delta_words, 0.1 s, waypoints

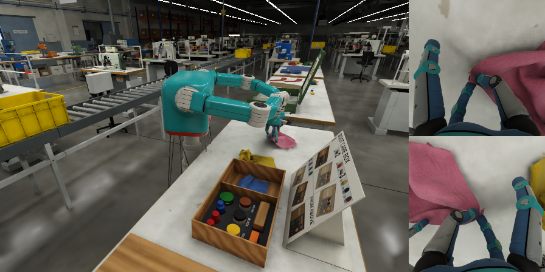R 389 533 1110, 1 100 1, -100 1 -7, 0, tips 0 -7 124, 75 0 122, 0 7 124, -76 0 122. L 481 565 1292, 1 100 0, 82 0 -57, 0, tips 0 5 124, 77 0 122, 0 -9 124, -78 0 121. Base. Camera 616, 0 43 90, 100 1 0

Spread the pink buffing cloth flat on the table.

R right 12 up 21 away 7 cw 2 tipright 2 close 1t500514492i501500501m500481488r500500500 L up 21 away 9 ccw 3 tipright 1 close 1t500486491i500500500m500520488r502500501 B500500500
